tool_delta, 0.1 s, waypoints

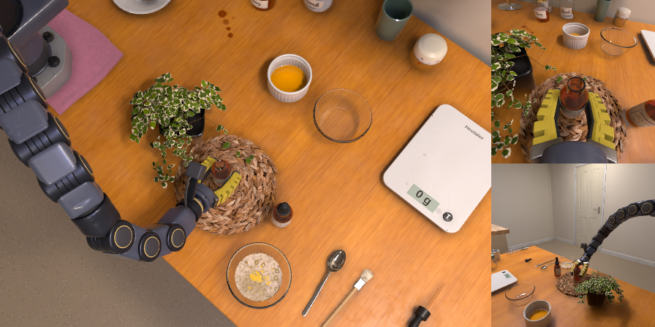R -52 854 256, 47 47 75, 85 1 -53, 33. Camera 1668, -1 95 31, 100 1 0

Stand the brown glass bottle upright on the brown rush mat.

R490501505500500500468
